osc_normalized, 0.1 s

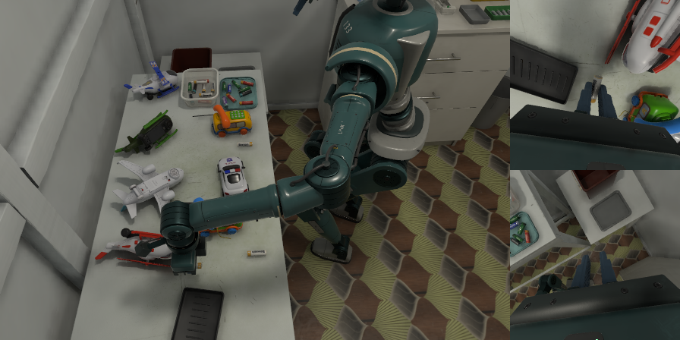R 370 -307 927, 43 8 -90, 17 -99 -1, 18. L 282 707 802, 0 1 -100, 44 -90 -1, 13. Base. Camera 7 968 1614, 24 -57 -79, -92 -39 0

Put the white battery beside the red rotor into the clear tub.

[0.000, 0.000, 0.000, 0.000, 0.000, 0.000, 0.66, 0.028, -0.048, 0.130, 0.001, -0.002, 0.006, 0.84, 0.000, 0.000, 0.000]
